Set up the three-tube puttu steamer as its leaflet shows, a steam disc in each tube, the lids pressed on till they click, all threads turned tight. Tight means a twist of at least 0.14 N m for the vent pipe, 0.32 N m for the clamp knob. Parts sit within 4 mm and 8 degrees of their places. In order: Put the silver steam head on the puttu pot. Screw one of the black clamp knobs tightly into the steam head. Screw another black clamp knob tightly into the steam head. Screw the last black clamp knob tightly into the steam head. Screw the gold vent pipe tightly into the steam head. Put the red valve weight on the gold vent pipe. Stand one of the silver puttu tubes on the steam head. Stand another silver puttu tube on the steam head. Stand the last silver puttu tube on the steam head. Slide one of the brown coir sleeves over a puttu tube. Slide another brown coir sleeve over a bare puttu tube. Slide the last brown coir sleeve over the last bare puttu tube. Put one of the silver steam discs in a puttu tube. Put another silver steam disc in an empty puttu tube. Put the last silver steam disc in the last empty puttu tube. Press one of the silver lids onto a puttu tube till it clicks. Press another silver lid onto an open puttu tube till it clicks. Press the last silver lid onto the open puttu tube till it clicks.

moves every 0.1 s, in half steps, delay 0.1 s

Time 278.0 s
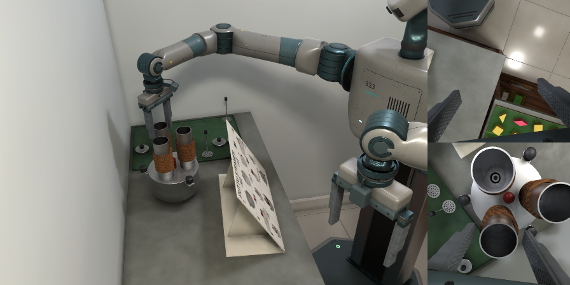C535 R443699553500600500442499418080e506637611 L571666387500600500558500418128e650610357

R543430572e535482552
R555478598
R562524613
R564550614500500500460
R561568609500500500460
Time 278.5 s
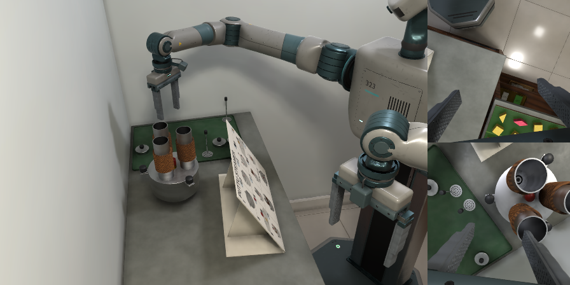C535 R452691568499600500442499418079e514634623 L571666387500600500558500418128e650610357

R558580601502500499464
R552596589
R546608576
R535616558
R526614542
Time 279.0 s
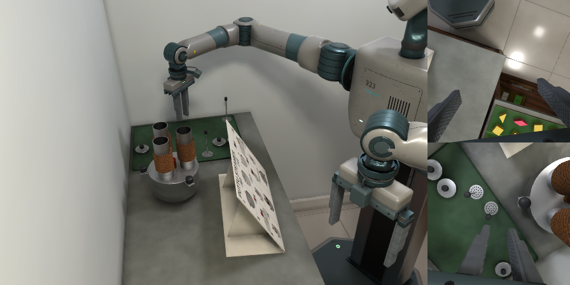C535 R461709587500600500443500418030e528641638 L571666387500600500558500418128e650610357

R516596524
R510574514
R506544505
R504520501
hold
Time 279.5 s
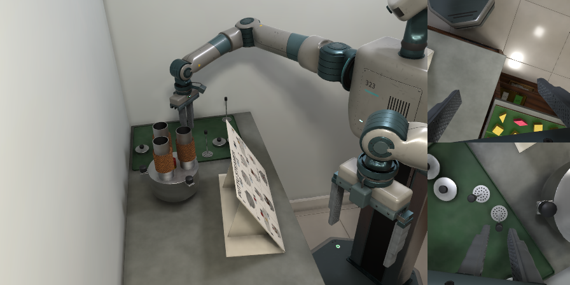C535 R464725591500600501442500418030e531642641 L570666387500600500558500418128e649610357

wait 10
Re495502497
hold
Re495502497
Re495500497
Re495500497
Re495500497
Re495500497
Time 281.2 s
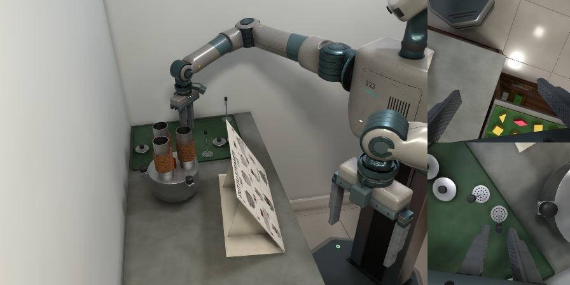C535 R464726591500600500442500418030e531643641 L571666387500600500558500418128e649610357

Re495500497
Re495500497
Re495500497
Re495500497
Re495500497
Re495500497
Re495500497
Re495500497
Re495500497
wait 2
R504512499
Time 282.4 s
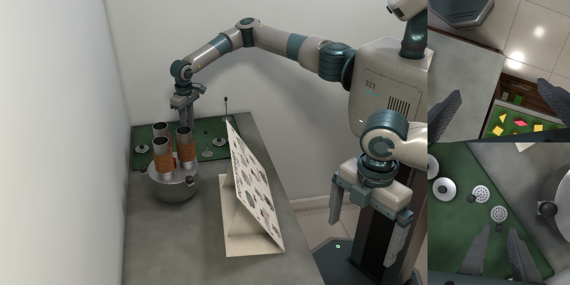C535 R464726591500600500442500418030e531643641 L571666387500600500558500418128e649610357

R504524499
R504534499
R504532499
R504522499498500501500
R504510501
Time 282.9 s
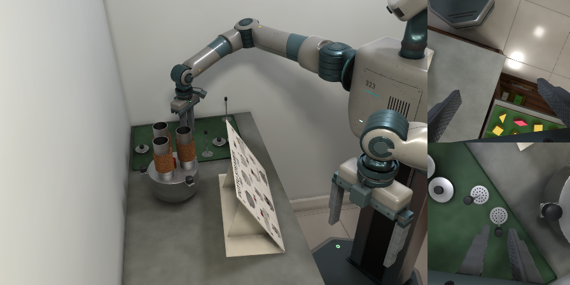C535 R464731591500600500443500418030e531643640 L571666387500600500558500418128e649610357

hold
hold
hold
R502496499500500500470
hold
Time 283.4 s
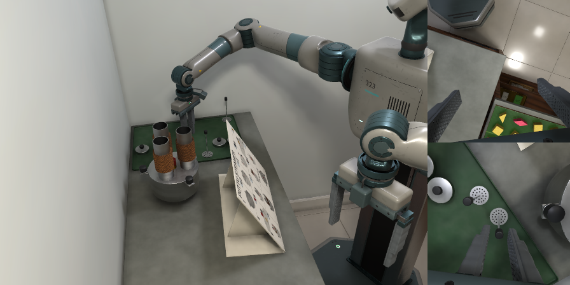C535 R464732591500600500443500418025e531643640 L571666387500600500558500418128e649610357

hold
hold
R502484499
R502460499
R502424499
R504390499
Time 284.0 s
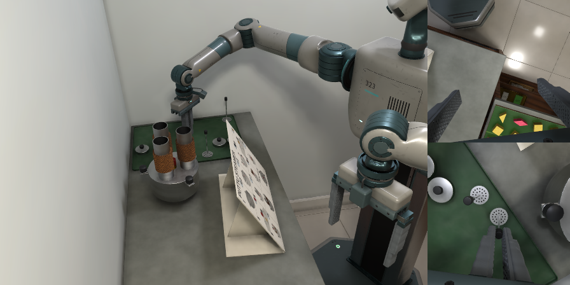C535 R464730591500600500443500418012e531643641 L571666387500600500558500418128e649610357

R504364499
R504350499
R504346501
R504344501
R503346497
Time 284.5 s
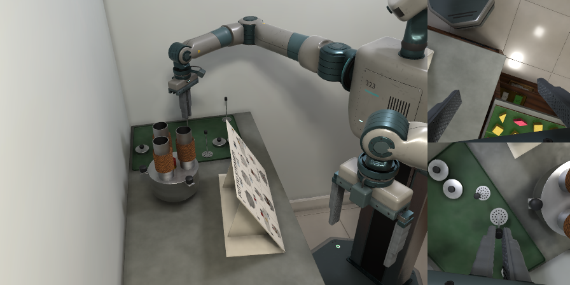C535 R464706591499600499443499418012e533641642 L571666387500600500558500418128e650610357

R501346489
R495352470
R488360447
R480376420e425462425
R475396397
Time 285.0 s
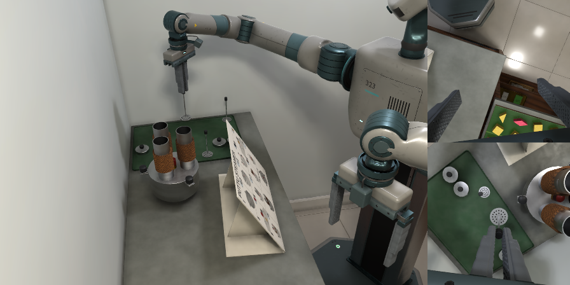C535 R463677588500600499443499418012e527638637 L571666388500600500558500418128e649610357

R469416380
R468434368
R465450360e428446396
R462464357e435436392
R462470355e443428390
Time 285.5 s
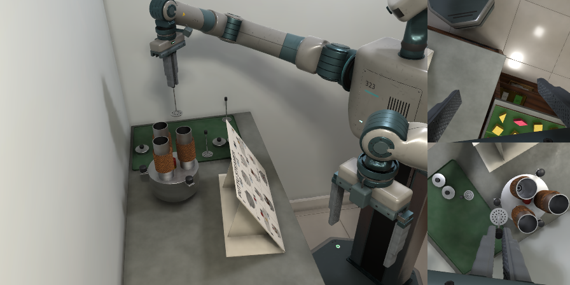C535 R457660565500600500443500418012e511629619 L571666387500600500558500418128e649610357

R462472355e450424384
R463480361e457438388
R466494370e460456389
R475512399
R484528436
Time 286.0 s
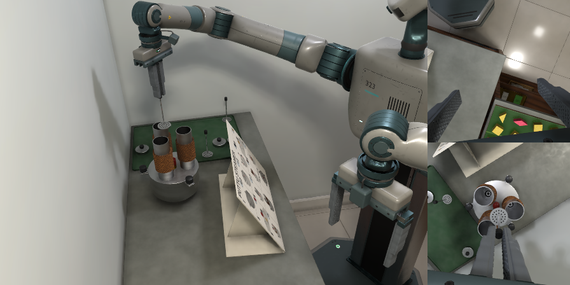C535 R449656537501600500442500418012e502616598 L571666387500600500558500418128e650610357

R495530470
R499520490
hold
hold
hold
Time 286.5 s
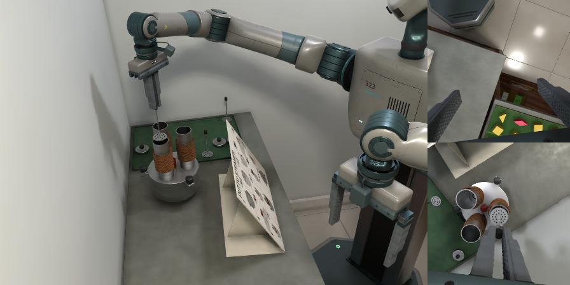C535 R446661529500600500442500418012e499617592 L571666388500600500558500418128e650610357

R504498499
R504500499
R504512501
R502526501
R502546501
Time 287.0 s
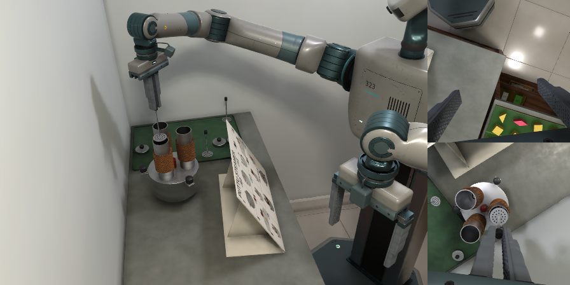C535 R446661529500600500443500418012e499617592 L571666387500600500558500418128e650610357

R502562499
R502586501
R502604499
R502618501
R504620501e497546509
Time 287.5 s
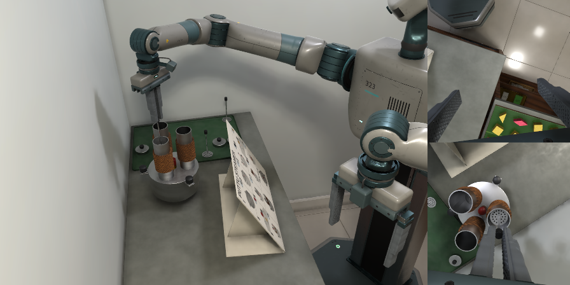C535 R446675529500600500442500418012e499623594 L571666387500600500558500418128e650610357

R504608501e498536507
R504590501
R504566499
R504544499
R504524501
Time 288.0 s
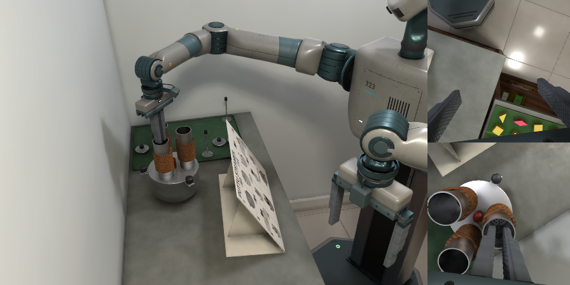C535 R446696529500600500442500418012e499630597 L571666387500600500558500418128e650610357

hold
R502502501
hold
hold
hold
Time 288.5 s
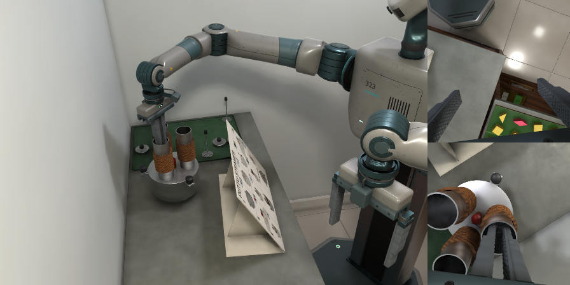C535 R446699529500600499443499418012e499632597 L571666387500600500558500418128e650610357

R502500499500500500510
R502500501500500500507
hold
hold
hold
